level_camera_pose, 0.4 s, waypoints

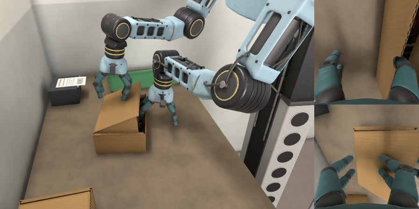R -152 419 706, -15 99 -1, 99 15 4, 57, tips 18 -37 131, 19 37 131, -19 37 131, -19 -37 131. L -5 524 705, -14 99 0, -99 -14 -4, 112, tips 18 65 131, 19 -66 131, -19 -66 131, -19 67 131. Base. Camera 554, 0 55 83, 100 1 0
R462605426485599499599515504057t500500500i500500500m500500500r500500500 L499631426486599500401486496112t500500500i500500500m500500500r500500500 B500500500

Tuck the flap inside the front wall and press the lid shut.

R462605427484599499599516504058t500501500m500501501r500501500 L498627425478597499403478497097t500492502i500512503m500513503r500487504
